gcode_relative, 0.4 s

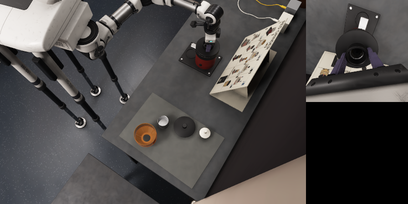R 740 261 172, 0 0 -100, -25 97 0, 56. Base. Camera 834 -534 1324, -20 33 -92, 94 34 -8

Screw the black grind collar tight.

G91 G1 X0.0 Y0.0 Z0.0 A0.0 B-0.1 C-0.3 S67.2
